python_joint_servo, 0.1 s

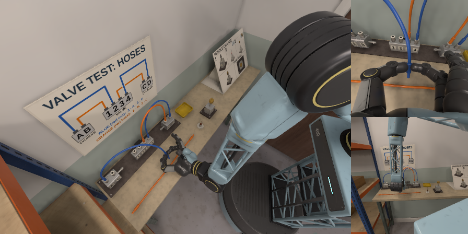R joints -18 56 7 121 43 -64 82, 751 135 97, 84 -27 -47, -30 -95 2, 3, tips 0 -15 157, 30 95 176, 0 12 159, -30 95 177. Torso joints 619. Camera 624 401 831, 16 -55 -82, -96 -30 1
arm.servo_j([-0.318, 0.978, 0.123, 2.117, 0.755, -1.117, 1.424])
arm.gripper.move(0.003)
arm.move_thumb(0.000, -0.015, 0.157)
arm.move_index(0.030, 0.095, 0.176)
arm.move_middle(0.000, 0.012, 0.159)
arm.move_ring(-0.030, 0.095, 0.177)
torso.move(0.619)

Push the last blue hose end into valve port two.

arm.servo_j([-0.362, 1.015, 0.134, 2.021, 0.955, -1.192, 1.399])
arm.gripper.move(0.000)
arm.move_thumb(0.000, 0.002, 0.146)
arm.move_middle(0.000, -0.015, 0.140)
arm.move_ring(-0.030, 0.094, 0.177)
